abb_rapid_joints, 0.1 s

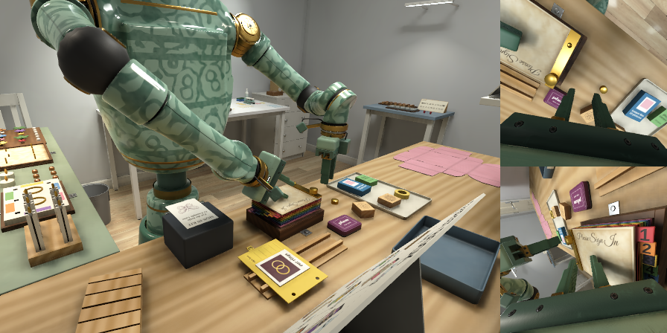R joints 84 7 -129 87 -116 -9 -71, 391 134 897, 0 84 -54, -1 -54 -84, 25. L joints 35 44 -41 108 97 -126 -76, 419 270 905, 1 1 -100, -31 95 0, 33. Torso joints 390. Base. Camera 834 -365 1212, -71 60 -36, 64 77 3
T_ROB_R: MoveAbsJ [84.5,7.1,-128.5,87.2,-116.4,-8.6,-71.3], vmax, fine, tool0;
T_ROB_R: g_MoveTo 25.2;
T_ROB_L: MoveAbsJ [35.2,43.8,-40.5,108.1,96.5,-125.7,-75.5], vmax, fine, tool0;
T_ROB_L: g_MoveTo 33.0;
Set_torso [389.7];
Set_base [0.0,0.0,0.0];

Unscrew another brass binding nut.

T_ROB_R: MoveAbsJ [84.4,6.9,-128.7,86.9,-116.4,-8.7,-71.2], vmax, fine, tool0;
T_ROB_R: g_MoveTo 25.9;
T_ROB_L: MoveAbsJ [36.9,41.5,-41.4,108.7,98.7,-129.5,-96.6], vmax, fine, tool0;
Set_torso [390.5];
Set_base [0.1,0.0,0.0];
